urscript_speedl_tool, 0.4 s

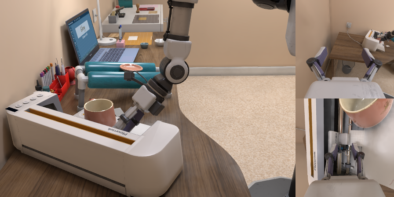R -82 445 735, -67 72 -20, 35 54 76, 42. L 420 270 290, -100 7 -1, -1 -10 100, 96. Camera 531, -1 43 90, 100 2 0

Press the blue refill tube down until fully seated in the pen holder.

speedl(in_tool([-0.003, 0.008, 0.010, 0.00, 0.00, 0.00]), a=5) # right
rq_move(144) # right
speedl(in_tool([0.000, 0.000, 0.000, 0.00, 0.00, 0.00]), a=5) # left
rq_move(0) # left
